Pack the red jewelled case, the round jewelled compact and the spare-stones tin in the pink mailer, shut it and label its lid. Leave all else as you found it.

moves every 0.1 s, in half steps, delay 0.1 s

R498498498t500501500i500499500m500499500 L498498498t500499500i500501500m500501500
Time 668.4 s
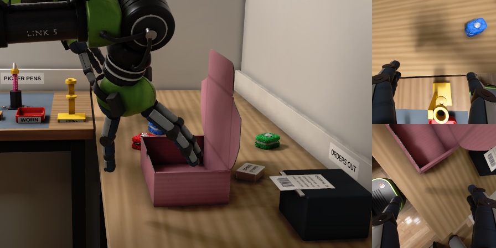C516 R488573462533593518591473469126t500425646i512574647m488574647e402513424 L445573618542589519504519402126t500575645i512426647m488426647e382514548

R501492484504508501500t500509500i500491500m500491500 L513490478498502500500t500491500i500509500m500509500
R506480462508522502500t500512500i500488500m500488500 L534478446496504499500t500488500i500512500m500512500
R510470443512536500500t500511500i500489500m500489500 L552468415494504499500t500489500i500511500m500511500
R512466431514542501500t500510499i500490499m500490499 L562462396492506498500t500489500i500511500m500511500
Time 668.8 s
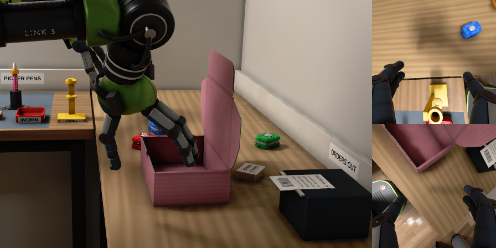C516 R489571460534592518589475462112t500435646i512564647m488564647e402513424 L448571614543589517503518402113t500566646i512436647m488436647e382514547

R513464427514544501500t500511500i500489500m500489500 L563462390492506498500t500489500i500511500m500511500
R513462427514546501500t500511500i500489500m500489500 L565460391492506498500t500489500i500511500m500511500
R514462429514546501500t500512500i500488500m500488500 L565462393490506498500t500489500i500511500m500511500
R514462429516546501500t500503500i500498500m500498500 L567462393490506498500t500500499i500500499m500500499
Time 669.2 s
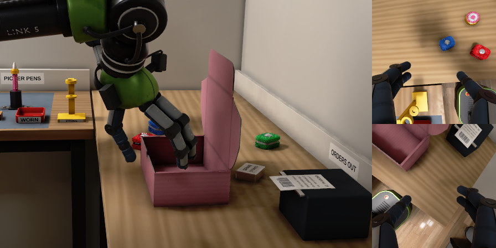C516 R491565448538591516577479439087t500447646i512551647m488551647e398514420 L459565597543589512500514401088t500553646i512448647m488448647e381515540

R514462429516544501500t500515499i500488500m500488500 L567462391490508498500t500490500i500508500m500508500
R513462427516544501500t500501500i500499500m500499500 L567460391490508498500t500497500i500504500m500504500
R515462428514544501500t500514499i500489499m500489499 L567460391490506498500t500495500i500505500m500505500
R515462428514546501500t500498500i500501500m500501500 L565460393490506498500t500490499i500508500m500508500
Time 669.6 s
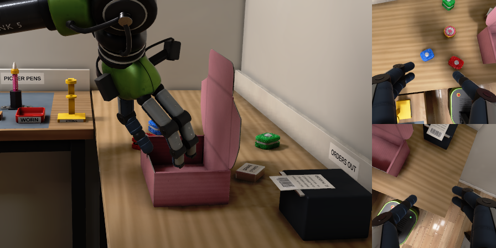C516 R494559437541590515559486420070t500456646i512544647m488544647e396515417 L470559579544590506496509400075t500546646i512455647m488455647e382516537

R514462429514546501500i500501500m500501500 L565460393490506498500t500479497i500516499m500516499
R512462429514546501500 L567460393492508498500t500501500i500499500m500499500
R512462429514546501500 L567460393490508498500i500495500m500495500
R512464429516544501500 L567462393490506498500
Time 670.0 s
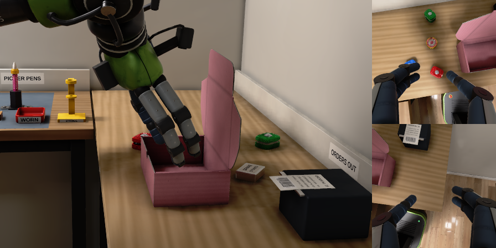C516 R497553425543589511537494407071t500456646i512544647m488544647e395515415 L481553562544590501493504400057t500536645i512462647m488462647e384516535

R511470445512536500500 L553470413492504498500
R505482464508522502500 L532480445
hold
R499496496
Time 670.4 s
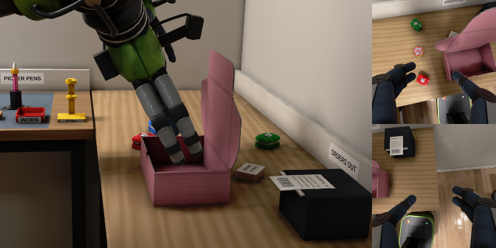C516 R499549417544589509520500402071t500455646i512544647m488544647e394515413 L489549549545589497491501400072t500545646i512456647m488456647e388515535

hold
hold
hold
hold
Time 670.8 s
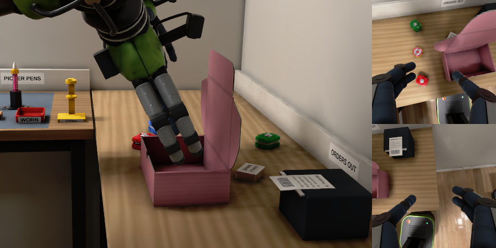C516 R499549416544589509518500402071t500455646i512544647m488544647e395515413 L490548549545589496491500400072t500545646i512456647m488456647e388515535

R496498499 L496498499
hold
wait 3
B501500501
B508502505
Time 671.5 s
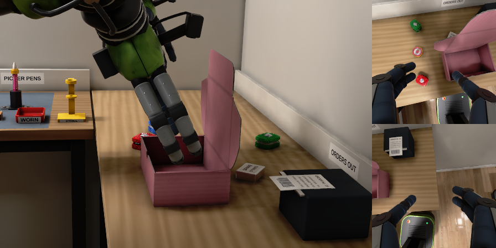C516 R499548416544589509518500402071t500455646i512544647m488544647e394515413 L489548549545589496491500400072t500545646i512456647m488456647e388515535

B519506512
B531510520
B540513525
B546514528
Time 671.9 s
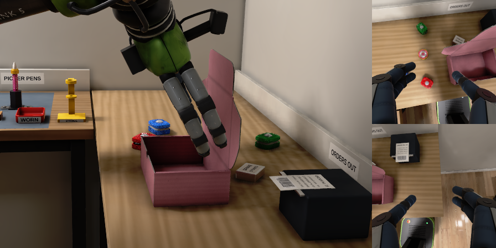C516 R509548425544589511523501403071t500455646i512544647m488544647e404515417 L494547557546589498495501400072t500545646i512456647m488456647e393515538

B547514529
B543513527
B534511522
B523508516
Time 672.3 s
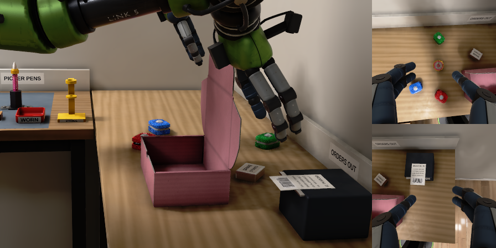C516 R534549446542590514530500405071t500455646i512544647m488544647e427515428 L508549577545589501503500400072t500545646i512456647m488456647e407515549

B510503508
hold
hold
hold
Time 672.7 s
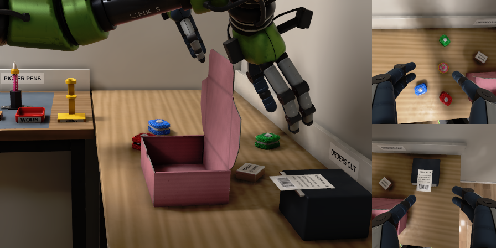C516 R536548451543589515532500405071t500455646i512544647m488544647e434515433 L508548581545589502505500400072t500545646i512456647m488456647e410515552

hold
hold
hold
hold
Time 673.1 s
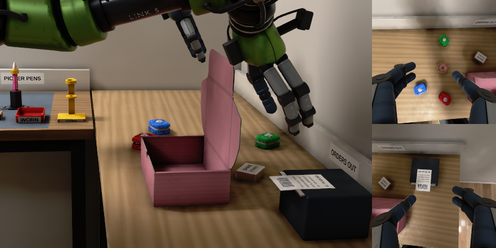C516 R537549451542589515532501405071t500455646i512544647m488544647e434515433 L509548580545589503505500400072t500545646i512456647m488456647e410515552

hold
hold
hold
hold
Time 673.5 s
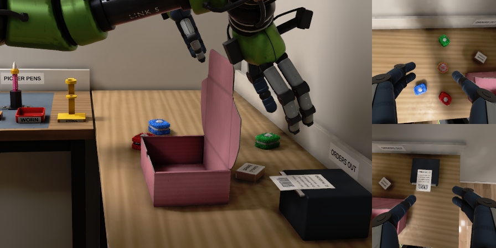C516 R537548451543589515532500405071t500455646i512544647m488544647e434515433 L508548580545589503505500400072t500545646i512456647m488456647e410515552

hold
hold
R498500499 L498502499
R496508499e502510501 L496508499e502510501
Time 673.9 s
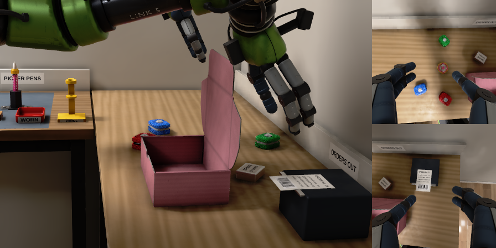C516 R537549451542589515532500405071t500455646i512544647m488544647e434515433 L509548581545589503505500400072t500545646i512456647m488456647e410515552

R496516499e502518501 L496516499e502518501
R496520499e502522501 L496518499e502522501
hold
hold
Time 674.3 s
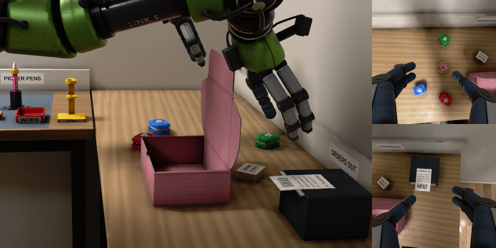C516 R537551451543589515532500405071t500455646i512544647m488544647e434517433 L508551580545589503505500400072t500545646i512456647m488456647e410517552

hold
hold
L509532486500494513500t500503500i500497500m500497500
L522566474499490525500
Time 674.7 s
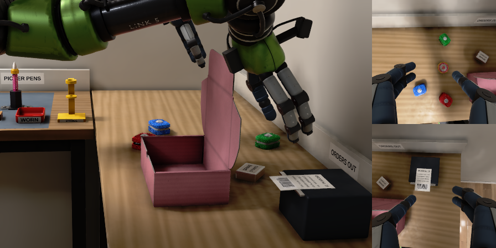C516 R537551451543589515532500405071t500455646i512544647m488544647e434518433 L508551580545589503506500400072t500545646i512456647m488456647e410518552

L531590462498486533500
L531596456500484536500
L524592451499482538500
L518588449499484538500
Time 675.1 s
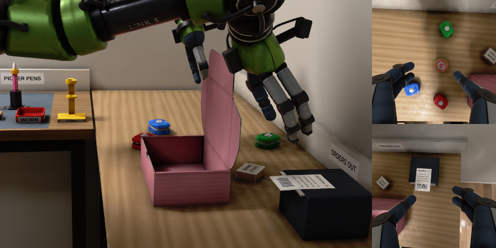C516 R537552451543589515532500405071t500455646i512544647m488544647e434518433 L513566575527596505513501401077t500548646i512454647m488454647e416517553

L511588459498486529500
L506586470499492521500
L502562484
L498534493501498504500
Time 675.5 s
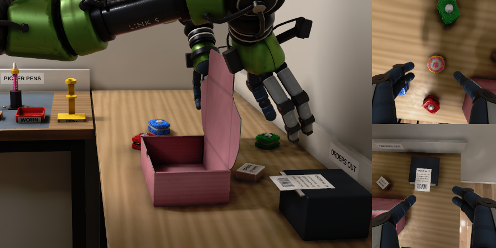C516 R537552451543589515532500405071t500455646i512544647m488544647e434518433 L515580569511599506520503402077t500548646i512454647m488454647e424515553

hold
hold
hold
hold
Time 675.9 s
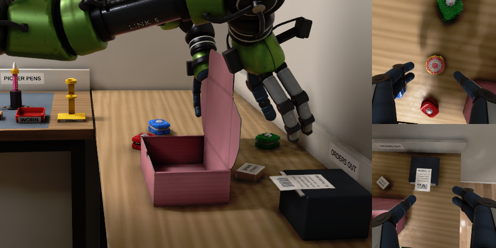C516 R537552451543589515532500405071t500455646i512544647m488544647e434518433 L515583568510599506520504402077t500548646i512454647m488454647e425514553

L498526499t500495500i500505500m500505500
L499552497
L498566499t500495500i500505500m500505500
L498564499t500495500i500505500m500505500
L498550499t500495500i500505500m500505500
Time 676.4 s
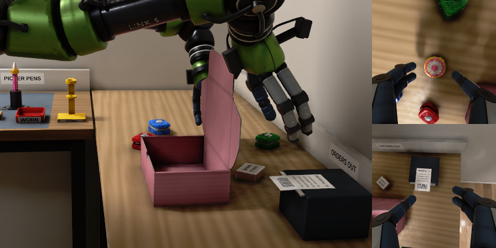C516 R537552451543589515532500405071t500455646i512544647m488544647e434518433 L515589568510599506521504402069t500543646i512458647m488458647e426514554

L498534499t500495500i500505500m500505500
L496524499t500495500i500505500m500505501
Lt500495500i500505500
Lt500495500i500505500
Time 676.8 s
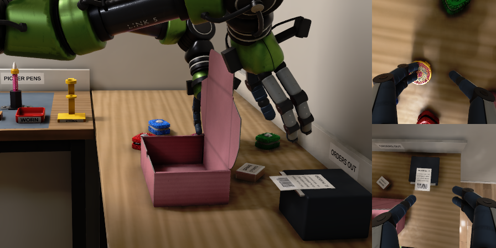C516 R536551451543589515532501405071t500455646i512544647m488544647e434518433 L515594568510599508521505402059t500538646i512463647m488460645e428513554

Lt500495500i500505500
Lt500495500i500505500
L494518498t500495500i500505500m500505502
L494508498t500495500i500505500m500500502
